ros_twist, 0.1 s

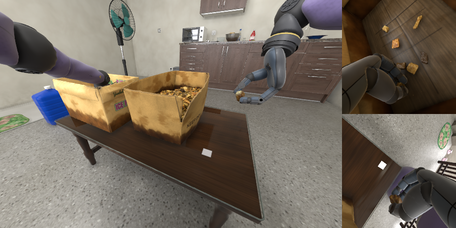R 655 -3 248, -23 72 -65, -42 -68 -60, 14, tips 17 22 105, 26 51 107, 7 51 107. L 642 577 45, 3 -49 -87, 20 -85 48, 4, tips 17 -28 106, 26 -47 107, 7 -47 107. Camera 296 41 357, 78 39 -48, 44 -90 0

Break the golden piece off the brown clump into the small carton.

right_twist: {linear: {x: 0.000, y: 0.000, z: 0.000}, angular: {x: 0.00, y: 0.00, z: 0.00}}
right_gripper: {position: 0.000}
right_thumb: {thumb_x: 0.000, thumb_y: 0.000, thumb_z: 0.000}
right_index: {index_x: 0.000, index_y: 0.000, index_z: 0.000}
right_middle: {middle_x: 0.000, middle_y: 0.000, middle_z: 0.000}
left_twist: {linear: {x: 0.000, y: 0.000, z: 0.000}, angular: {x: 0.00, y: 0.00, z: 0.00}}
left_gripper: {position: 0.000}
left_thumb: {thumb_x: 0.019, thumb_y: 0.038, thumb_z: 0.013}
left_index: {index_x: 0.000, index_y: -0.010, index_z: 0.010}
left_middle: {middle_x: 0.000, middle_y: 0.000, middle_z: 0.000}
